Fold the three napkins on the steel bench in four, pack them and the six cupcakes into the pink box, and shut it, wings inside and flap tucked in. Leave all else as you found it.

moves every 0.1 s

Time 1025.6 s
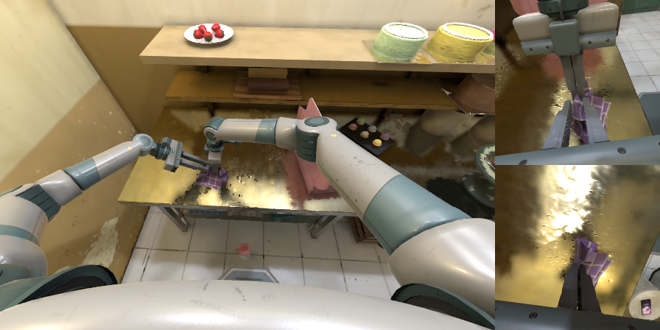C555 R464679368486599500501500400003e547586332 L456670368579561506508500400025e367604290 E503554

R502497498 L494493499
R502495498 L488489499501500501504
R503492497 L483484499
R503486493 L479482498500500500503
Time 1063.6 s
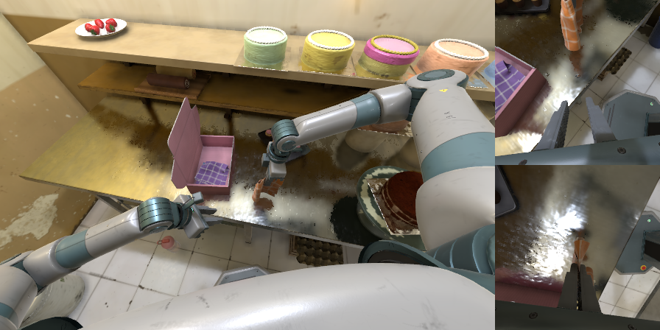C555 R521658341491600500501500400003e607562344 L474666309541586530559500419033e370622254 E488554

hold
hold
hold
hold
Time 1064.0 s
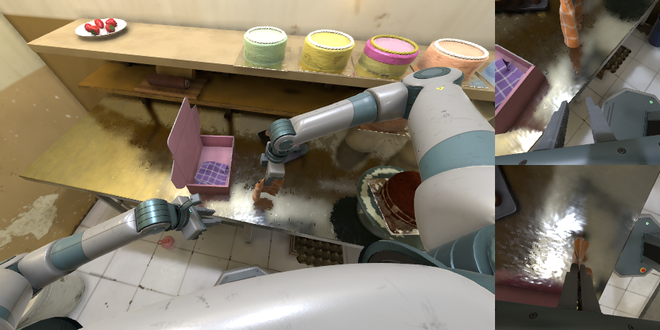C555 R521658340493600500500500400003e606562344 L473666308541586530559500419033e369621253 E488554

hold
hold
R501500498 L501500500
hold
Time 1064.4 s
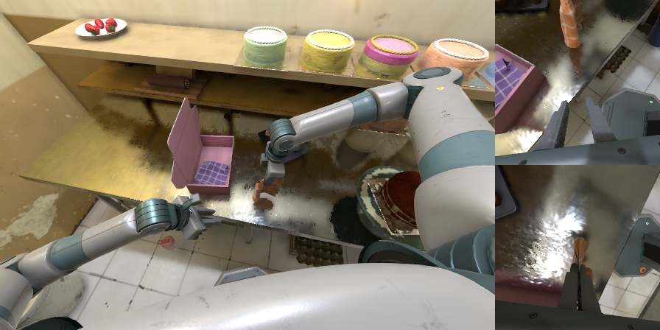C555 R521658340493600500500500400003e606562344 L473666308541586530559500419033e369622253 E488554

hold
hold
R500499499
hold
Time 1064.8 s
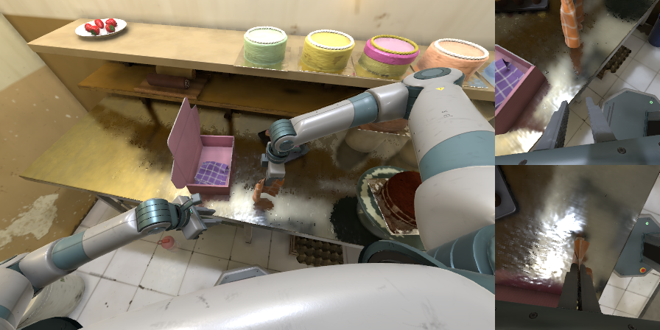C555 R521658340493600500500500400003e606562344 L473666309541586530559500419033e370622253 E488554

hold
hold
R496499495500501500500 L491499495500501501500
R492498490500501499500 L481500491
R486498483500502499500 L469500486499502501500
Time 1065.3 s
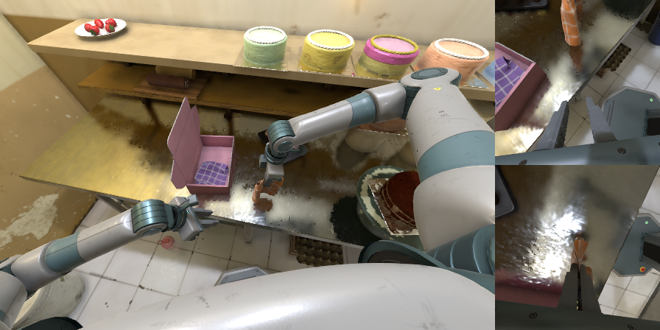C555 R520658338493600500500500400003e604562345 L469666307540587529558500419033e367620252 E488554

R483498480500502498500 L462501483499503501500
R479498477 L456501483499503501500e463463473
R478498477500502498500 L453501484499503502500
R476499478e467504511 L452500489499503502500
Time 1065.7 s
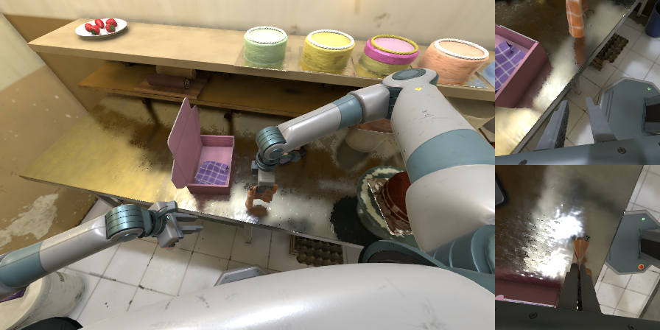C555 R513657331495600500497500400003e597564348 L455667302540588527556500417033e356609243 E488554

R475499481 L454500493499504501500
R470499484500501499500 L454498500500505499500
R463499487500501498500 L454497504501506498500
R454499491 L452494508502507496500
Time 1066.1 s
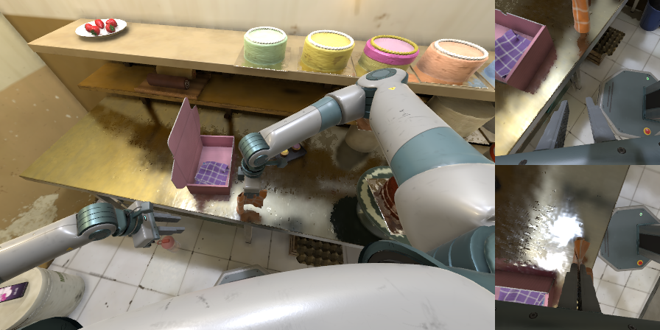C555 R502658326497600500496500400003e584566352 L439667302542587524551500414033e346595234 E488554

R447499493500500498500 L450491509503508494500
R443499495500500499500 L449488510504509492500
R442499496500500499500 L449486510505509491500
R446499498e444501501 L452486510505509490500
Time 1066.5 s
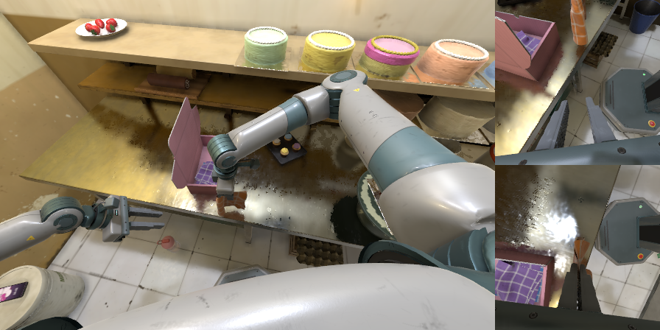C555 R484658325500600500496500400003e564568354 L422663305552582523541499409033e341580226 E488554

R452499500500500500500e450499499 L456486510505508490500
R459499502e458501497 L462487510504506491500
R465499503 L468488509504504492500
R470500503 L475491507503503493500
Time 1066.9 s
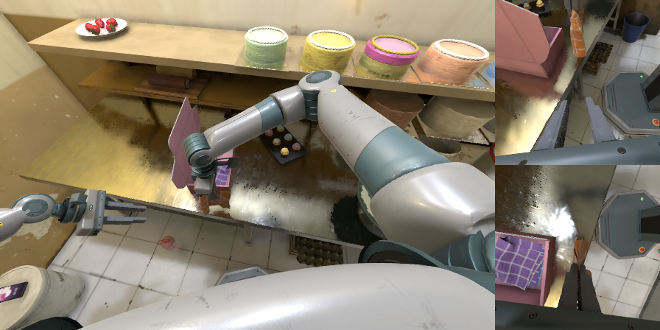C555 R469657325500600500496500400003e548568353 L409659308562575523535500406033e339573221 E488554

R474500503 L480492507503501494500
R478500502 L486494506502501495500
R483500501 L490495505502500497500
R490500501 L495497503501500498500
